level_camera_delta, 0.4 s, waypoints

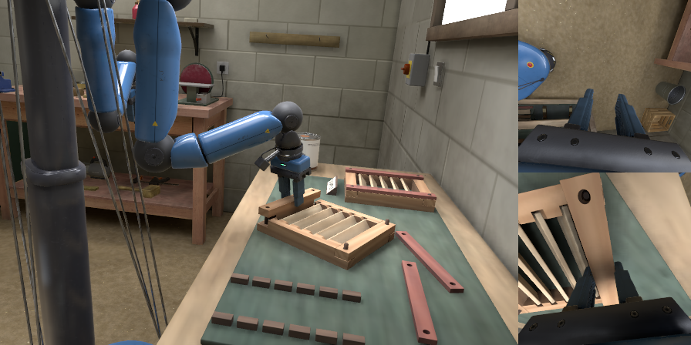R 109 379 1014, 15 98 15, -74 1 67, 33. L -482 298 1631, -1 97 25, 19 -25 95, 37. Base. Camera 1388, 2 30 96, 100 -6 0

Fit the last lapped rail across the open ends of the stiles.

R499523500501500501467 L501500500500500500500 B500500500
